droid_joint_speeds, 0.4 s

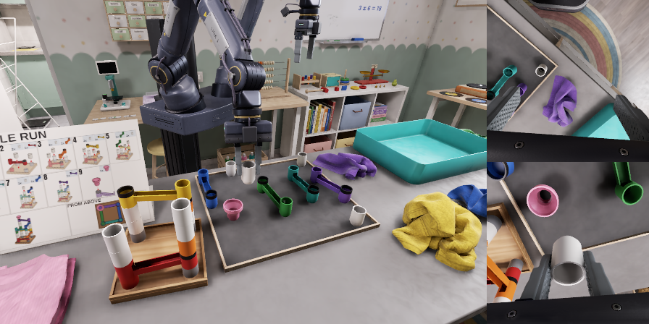R joints -7 42 -35 91 -9 34 38, 509 -389 968, 17 -20 -96, 76 65 0, 35. L joints -27 25 -4 85 -17 80 28, 431 100 1178, 0 0 -100, 0 100 0, 110. Torso joints 591. Base. Camera 794 -842 1298, -48 72 -50, 83 56 1

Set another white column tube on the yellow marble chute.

[0.30, -0.45, -0.03, 0.24, -0.06, -0.02, -0.43, 0.73, 0.00, 0.00, 0.00, 0.00, 0.00, 0.00, 0.00, 0.00, 0.000, 0.000, 0.000, 0.000]
